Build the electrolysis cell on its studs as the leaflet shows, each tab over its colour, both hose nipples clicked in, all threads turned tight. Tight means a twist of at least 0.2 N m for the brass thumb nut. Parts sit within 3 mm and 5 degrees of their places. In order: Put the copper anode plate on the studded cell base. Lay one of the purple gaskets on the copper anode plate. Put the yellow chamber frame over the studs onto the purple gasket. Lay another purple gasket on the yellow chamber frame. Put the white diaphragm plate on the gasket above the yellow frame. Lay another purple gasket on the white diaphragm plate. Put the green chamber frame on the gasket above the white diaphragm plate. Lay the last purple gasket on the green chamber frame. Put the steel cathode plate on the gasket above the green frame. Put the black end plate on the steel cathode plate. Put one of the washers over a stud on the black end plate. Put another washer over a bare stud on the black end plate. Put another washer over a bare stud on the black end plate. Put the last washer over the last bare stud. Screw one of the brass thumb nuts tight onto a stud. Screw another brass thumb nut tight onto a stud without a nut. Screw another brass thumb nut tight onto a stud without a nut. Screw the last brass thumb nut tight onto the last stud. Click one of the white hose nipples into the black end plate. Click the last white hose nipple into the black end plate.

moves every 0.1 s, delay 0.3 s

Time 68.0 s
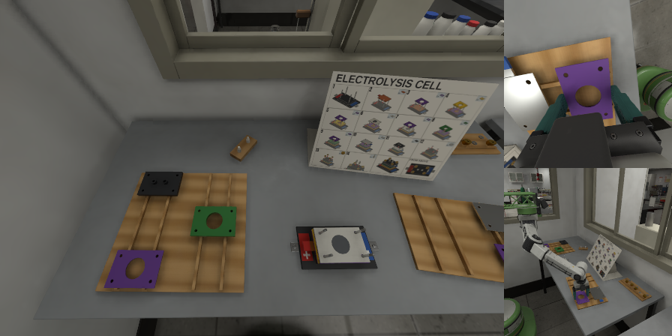C558 R681628257500600500487500401083e641531195

R466481503500499500500
R457487504
R451491504500498500500
R449491504500498501500
R448491505500498501500
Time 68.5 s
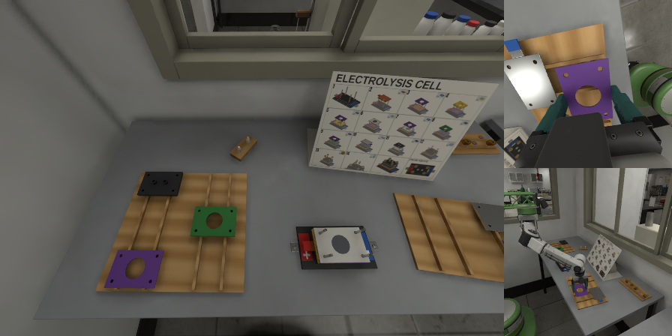C558 R672618258501600500488500401083e641521191

R448490505500498501500
R447490505500498500500
R447490504500498500500
R448490505500498501500
R448491505500498501500
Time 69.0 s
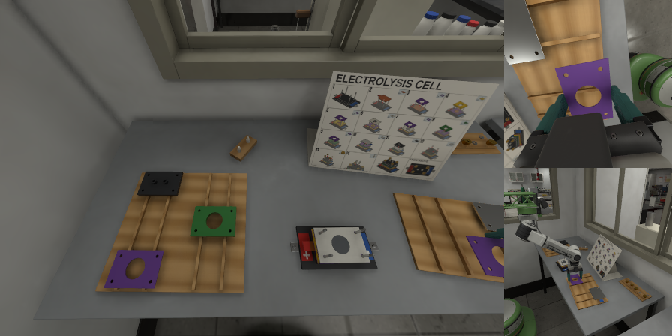C558 R644613260500600500491500400083e639511189

R448491505499498500500
R448491505499498500500
R447492505500498501500
R447495504500498501500
R447497504500498500500
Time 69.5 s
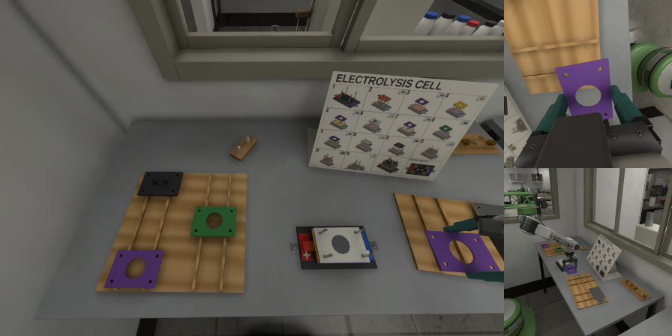C558 R616608262501600500495500400083e639503198

R447500505500498500500
R447502505500498500500
R448504505500498500500
R449504505500498501500
R452504504500498501500
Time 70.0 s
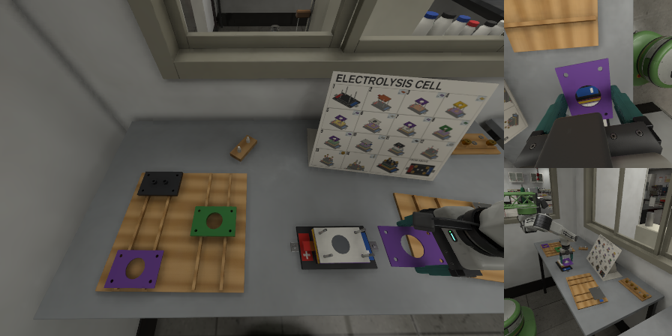C558 R587606264501600500499500400083e638502217

R462503503
R473502502
R487500501
hold
hold
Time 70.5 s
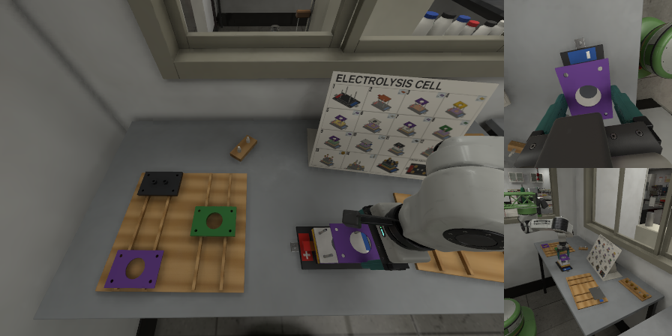C558 R562608266500600500502500400083e631510245

R500500500
hold
R500503500
R500505500
R499506500
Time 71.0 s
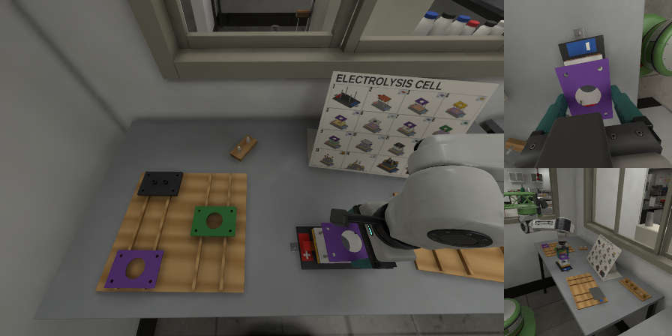C558 R558608267500600500502500400083e629512248

R499506500
R500507500
R500507499
R500506499
R500505500
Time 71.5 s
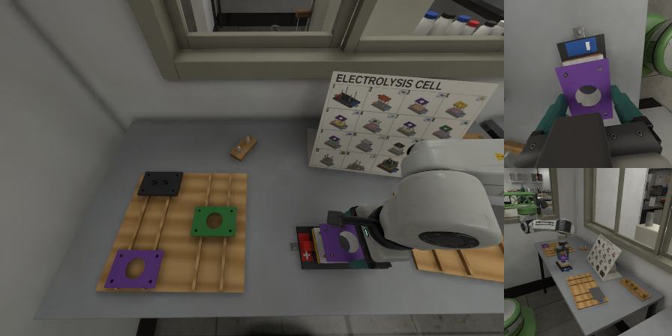C558 R558611267500600500502500400083e629514249

R500504500
R500504500
hold
hold
hold
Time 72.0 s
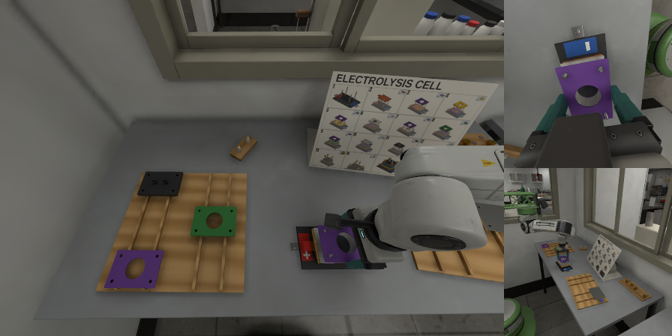C558 R558614267500600500502500400083e629517250

R500510500
R500519500
R500517500
R500509500
hold
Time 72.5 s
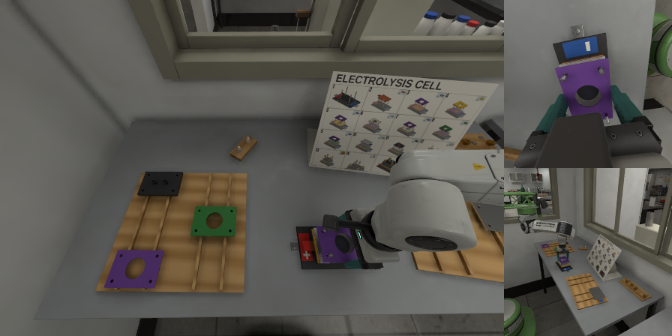C558 R558618267500600500502500400083e629519251

hold
R500501500500500500511
hold
hold
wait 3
R500497500
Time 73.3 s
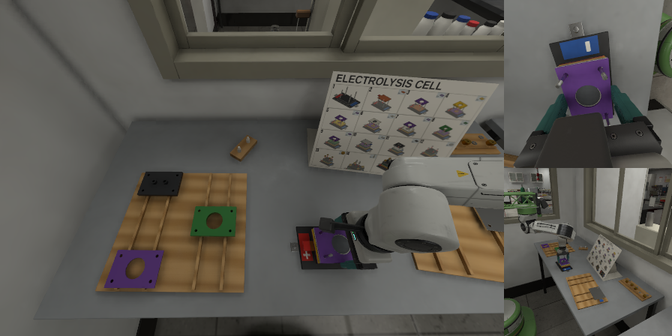C558 R558621267500600500502500400085e629523252

R500486500
R500473500
R498465500
R494465501
R482475503
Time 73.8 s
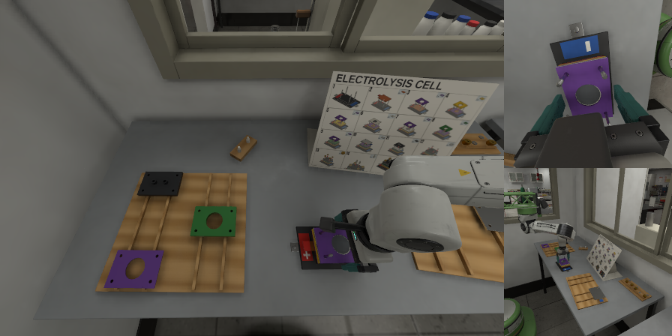C558 R558619267500600500502500400094e629521251

R469487505
R456496508
R449500510
R445504511
R445506510
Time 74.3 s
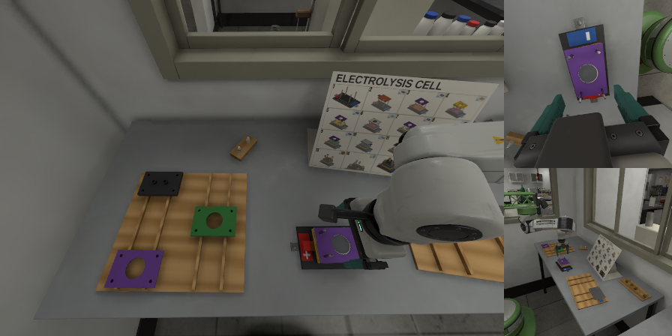C558 R551605268500600500502500400094e624511256

R445508510500501500500
R445510510
R445511510
R446512510
R446512511
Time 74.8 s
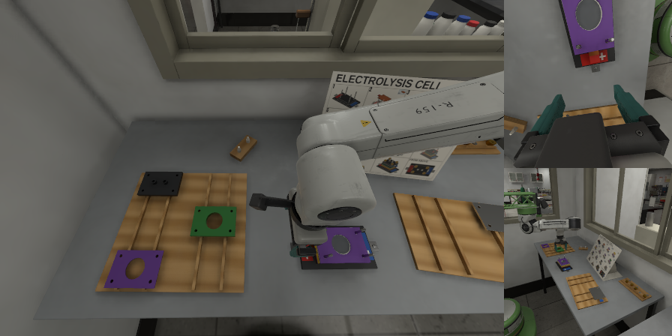C558 R522607273500600500501500400094e599520283

R446512511
R447512510
R450511509
R460509507
R472506506
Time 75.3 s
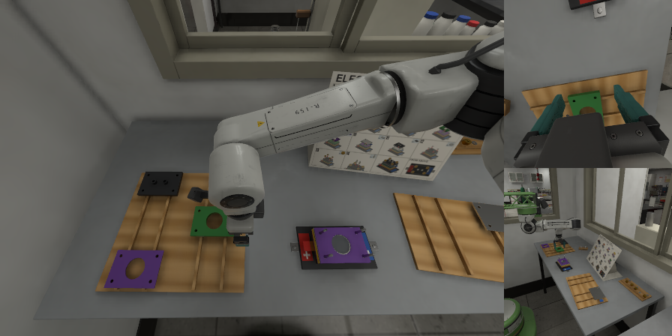C558 R492614279501600499501499400094e568530295

R486503504
hold
hold
hold
R500512500500501500500
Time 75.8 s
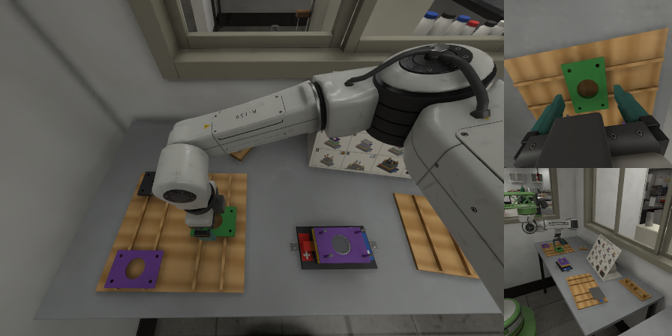C558 R473618282501600499501499400094e550535297

R500523500
R500523500
R500516500
R500509500
hold
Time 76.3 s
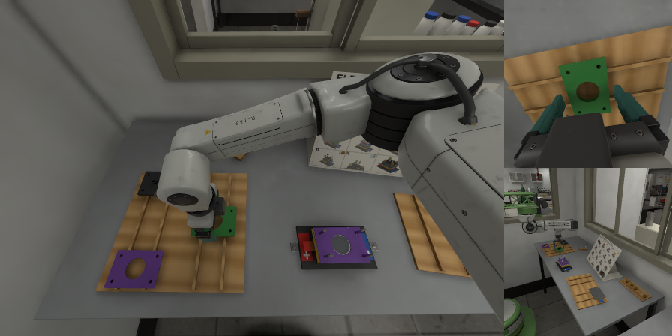C558 R473623282501600499500499400094e550538297

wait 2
R500499500500500500460
R500499500500500500460
R500499500500500500460
R500500500500500500460
R500500500501500500460
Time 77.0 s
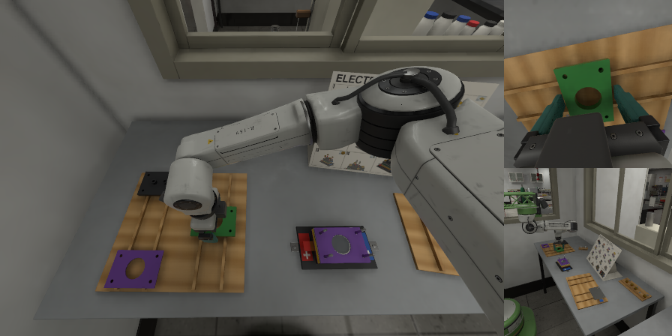C558 R473628282500600499500499400094e549540296

R500500500500500500490
R500495500500500500490
R501486500500500500490
R506477498
R515472496
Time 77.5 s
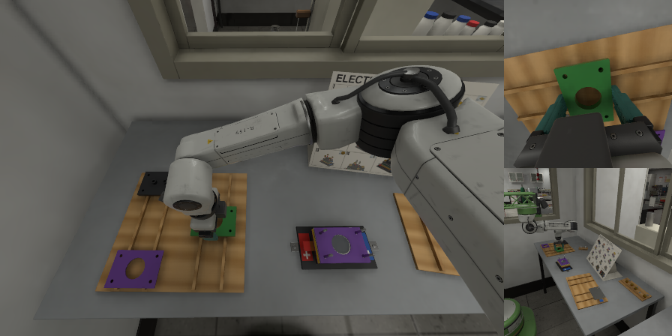C558 R473628282500600500500500400083e549540296

R526474495
R537480493500500500500
R545484491
R548485491
R549485490
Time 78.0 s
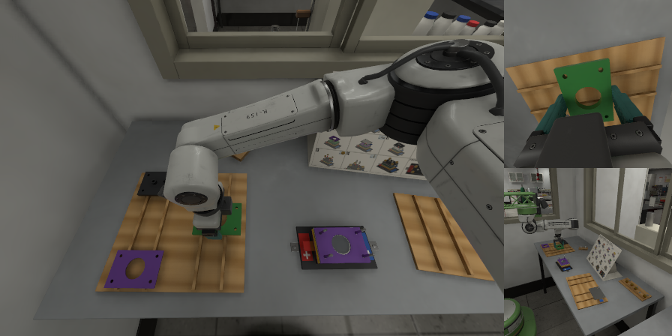C558 R479617281500600500500500400083e556533297

R550485490
R550487490
R551490490e553488474
R551493490500499500500
R551496490
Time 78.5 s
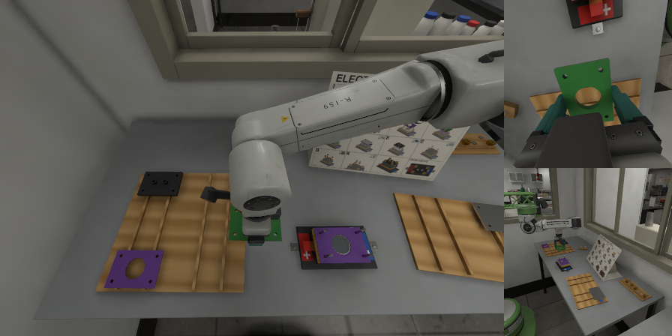C558 R505609277500600500500500400083e582523291

R551499490
R552502490
R551503490
R548503491
R541503492
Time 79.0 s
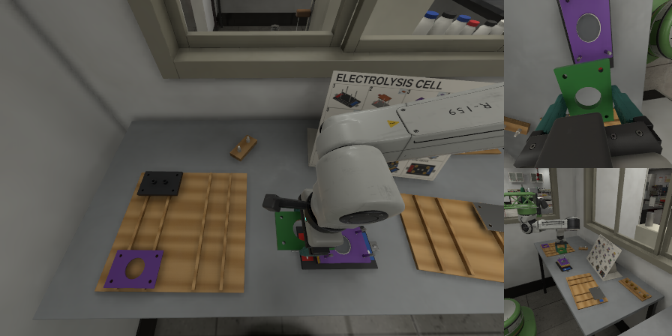C558 R533605271499600500501500400083e610517274

R531502494
R519501496
R508499498
hold
R500499500
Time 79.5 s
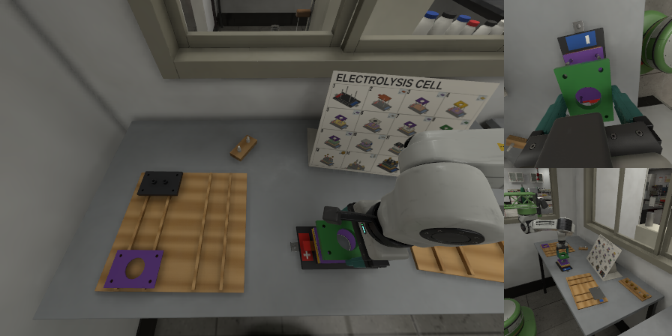C558 R556607267499600500501500400083e628512250

hold
R500501500500499499500
R500504500
R499506500
R500506500500500499500
R500506500
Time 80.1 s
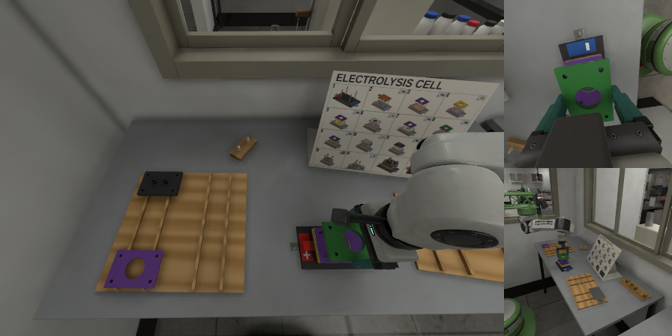C558 R558607267500600500502500400083e629511248

R500506500
R500506500
R500506500
R500505500
R500504500
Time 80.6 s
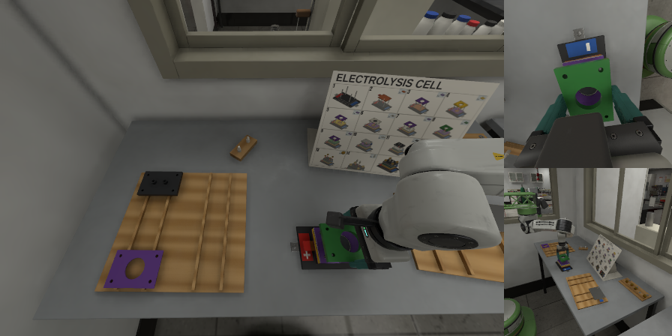C558 R558611267502600500502500400083e628514251

R500502500
hold
hold
R500509499
R500517500
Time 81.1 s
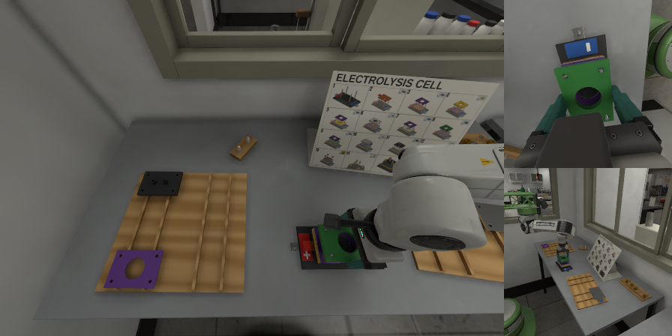C558 R558614267502600500502500400083e628516251

R500515500
R500508500
hold
hold
hold
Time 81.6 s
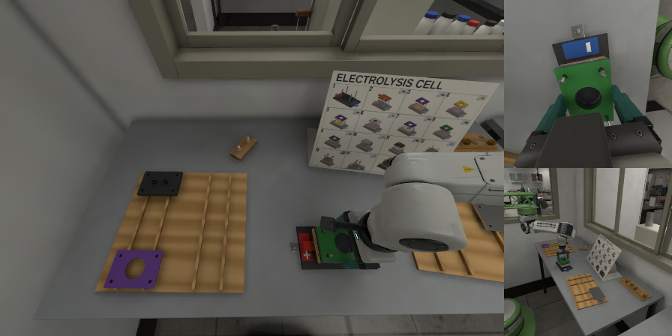C558 R558619267502600500502500400083e628520252

R500499500500500500500
hold
hold
hold
R500500500500500500511
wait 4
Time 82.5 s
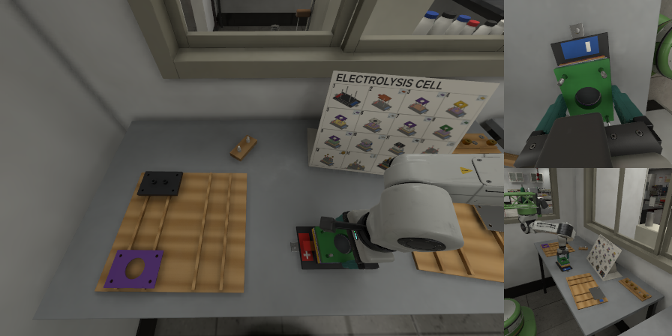C558 R558620267501600500502500400083e628521252

hold
R500495500
R500483500500500499500
R499473500
R496467499
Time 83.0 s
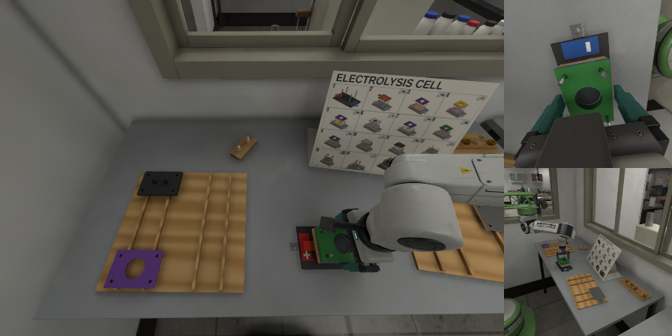C558 R558620267501600500502500400094e628521252

R490470498
R478481498
R464492497
R453498495
R448501494
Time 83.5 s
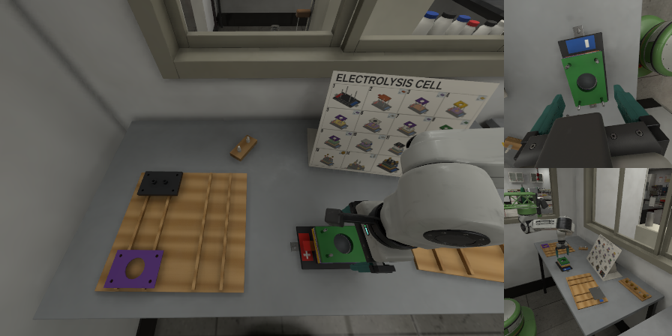C558 R555605266502600500502500400094e627510252

R446503494
R445505495500501501500
R444506494
R445507494
R445507494
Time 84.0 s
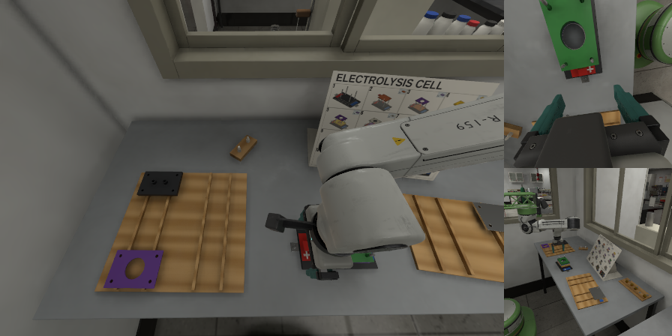C558 R529605264501600499502499400094e607517276

R446507494
R446508494
R446508495
R445507495
R445507494
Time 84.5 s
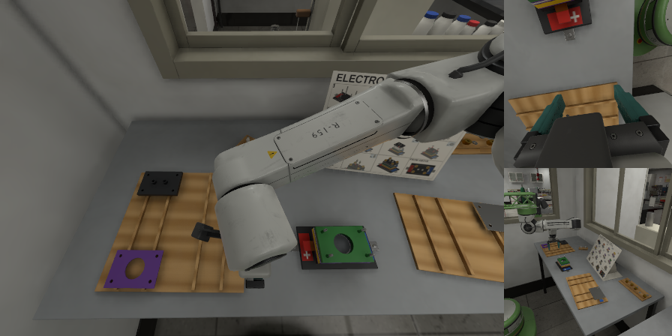C558 R499609260501600499501499400094e573528294

R446508494
R446508494501501501500
R446507494
R445508494
R445508495
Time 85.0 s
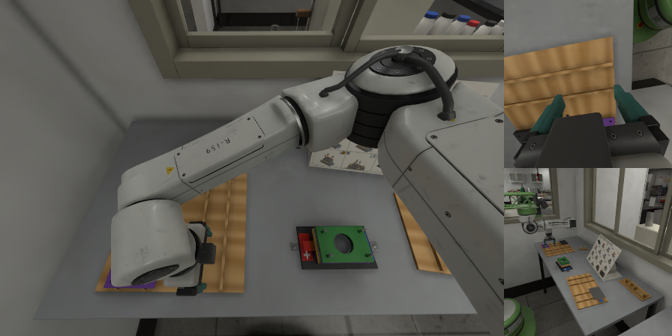C558 R469614257501600499501499400094e541535297

R446507495
R448507495
R453507496
R464505497
R476502499
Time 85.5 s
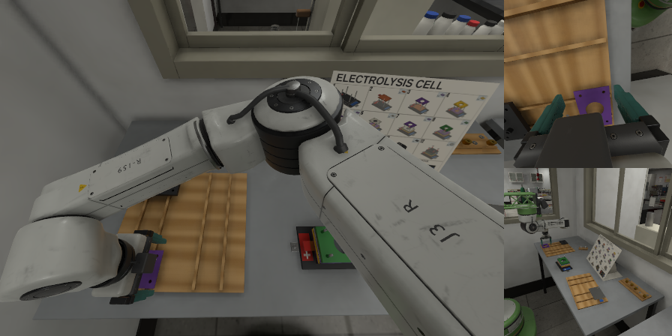C558 R440618253501600500500500400094e514540290

R489500500
R497500501
hold
hold
R500510501
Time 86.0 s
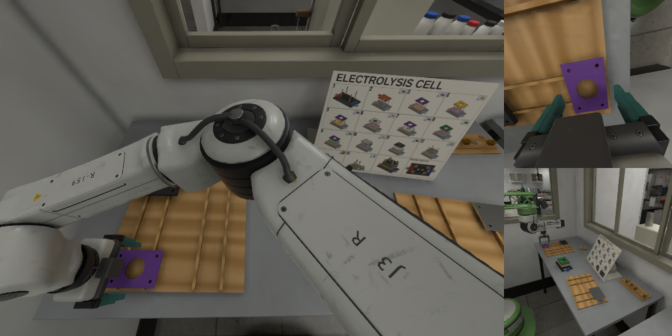C558 R426620252501600500500500400094e500542282

R499519502
R499519501500501500500
R500514500
hold
R500502500
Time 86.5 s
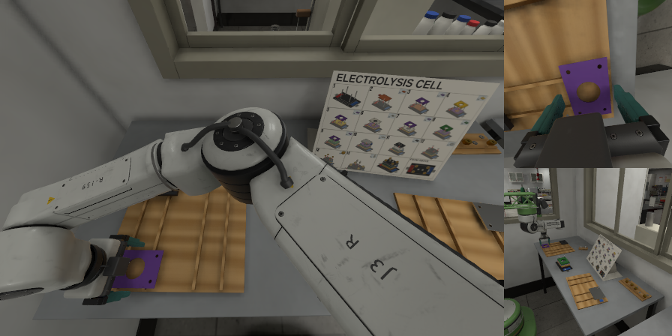C558 R426626253501600500500500400094e500545281

R500500500
hold
R500500500500500500460
R500499500500500500460
R500499499500500500460
hold
R500500500500500500460
R500500500500500500460
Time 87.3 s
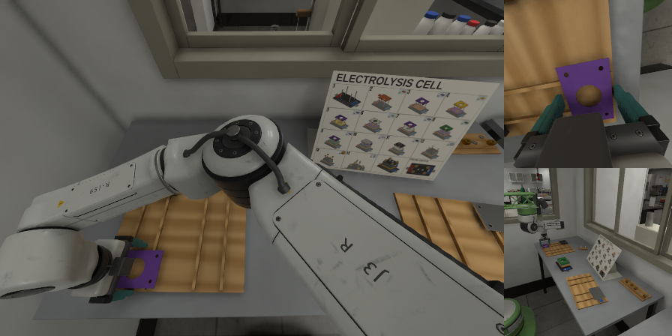C558 R426628253500600500500500400094e500547281

R500498500500500500490
R501491500500500500490
R502481500500500500490
R510476501
R521476502
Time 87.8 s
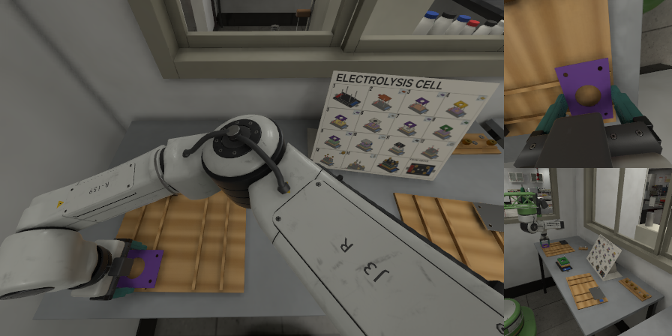C558 R426628253500600500500500400083e499547281

R533482503e529492517
R542488504
R549492505499499500500
R552492505
R552491505
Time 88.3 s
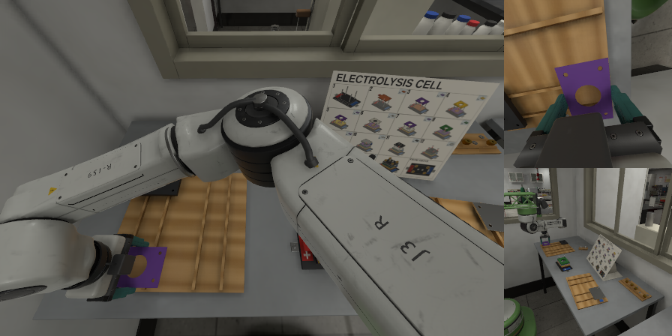C558 R434618254500600500500500400083e507540286

R552491505
R553492505
R552492505
R552492505
R553492505
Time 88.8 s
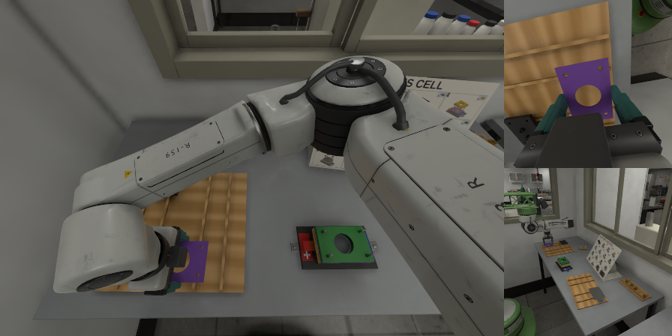C558 R461613256499600500501500400083e532536295

R553492505
R552491505
R552491505
R552492505500499499500
R552494505
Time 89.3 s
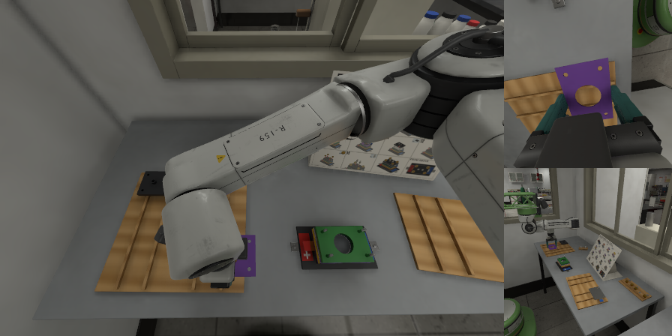C558 R490609259500600500501500400083e561530296

R552496505
R553499505500500500500
R553501505
R552502505
R552503505
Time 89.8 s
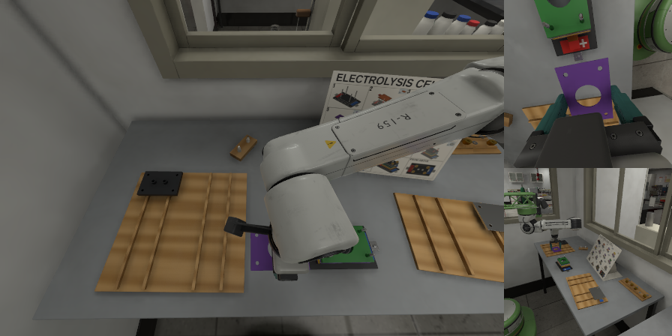C558 R518605262500600500502500400083e593522286

R551504505
R547504505
R537503504
R526502502
R513501501
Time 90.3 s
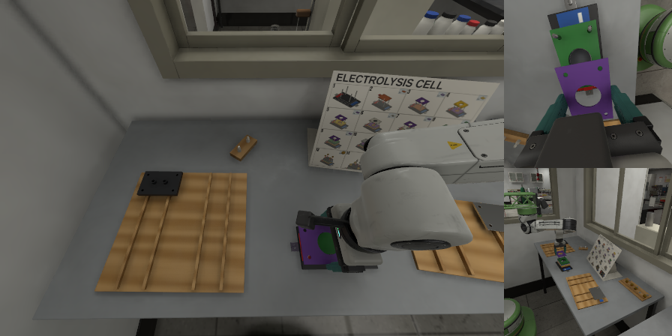C558 R546607265500600500502500400083e622514261

R504500500
hold
hold
hold
hold
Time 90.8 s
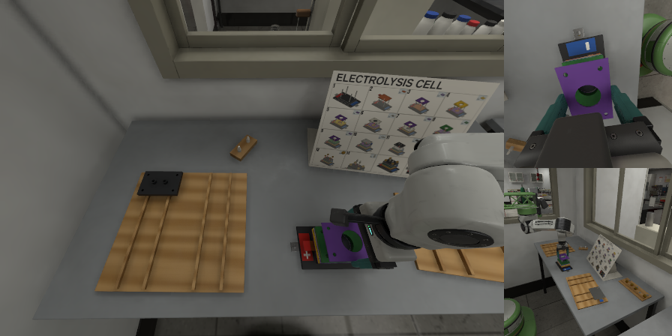C558 R558608267500600500501500400083e629511249

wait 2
R499503500
R499506500
R500507500500500499500
R500506500
R500506500
R500506499
R500506500
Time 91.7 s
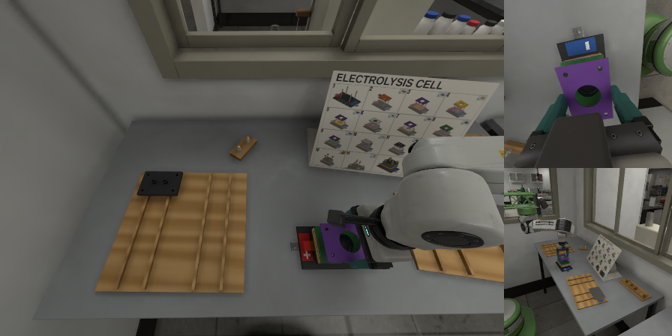C558 R558610267501600500501500400083e629513250

R500506500
R500509500
R500511500
R500509500
R500505499
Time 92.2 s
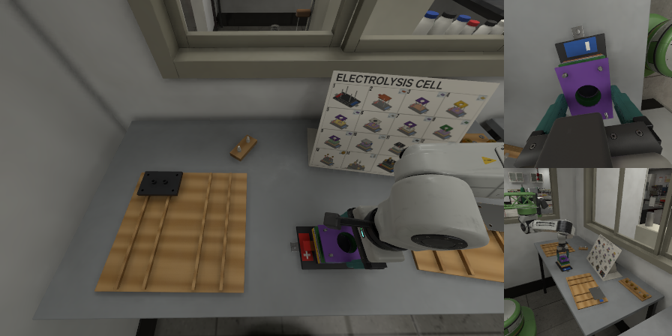C558 R558614267501600500502500400083e628516251

hold
R500501500
hold
hold
R500500500
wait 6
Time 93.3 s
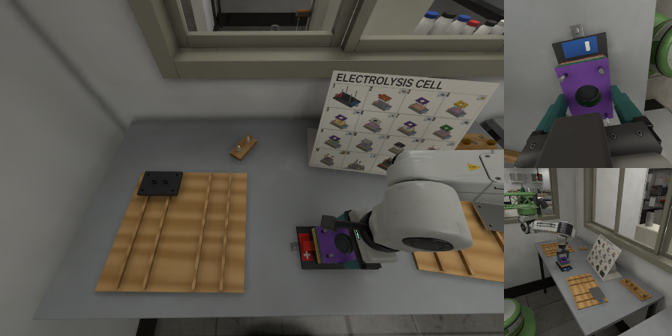C558 R558617267501600500502500400083e628519252

hold
R500500500500500500511
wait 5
R500497500
R500487500
R501477500
R505472500
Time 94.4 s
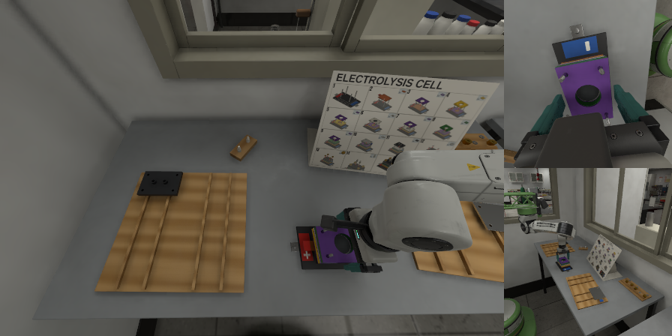C558 R558617267501600500502500400094e628519252

R512473501
R523482503
R534493505500501500500
R544500507500502500500
R549502507
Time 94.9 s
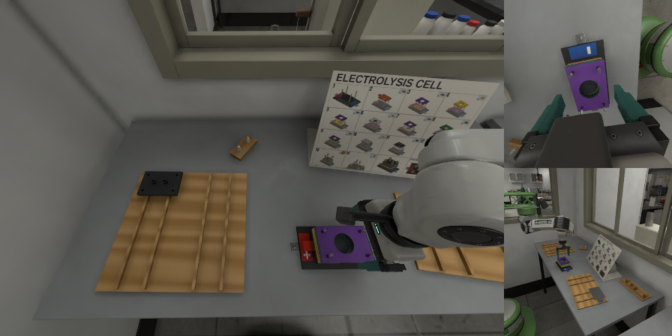C558 R562605267501600500502500400094e630508246

R552503507500502500500
R552504508
R552505508500502500500
R552506507
R552508507500502500500
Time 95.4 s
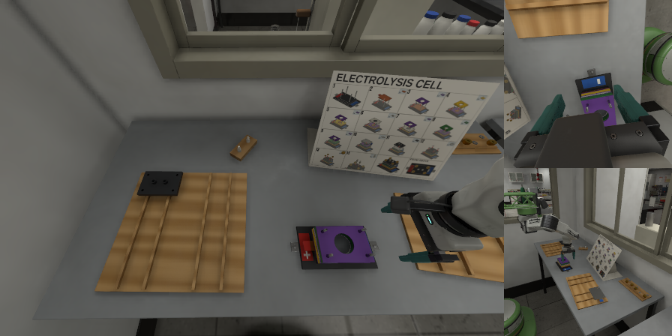C558 R586605271501600500498500400094e636503225

R552508508
R551508508500502500500
R551508507
R552508508500502500500
R552508508
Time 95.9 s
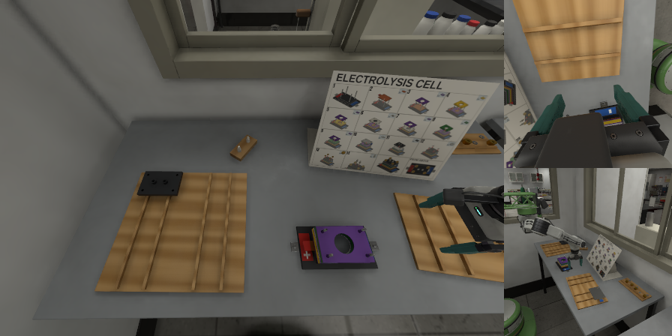C558 R615609276500600500496500400094e639507211

R551507507501502499500
R551507507501502499500
R551508508
R551508509500502500500
R552508508
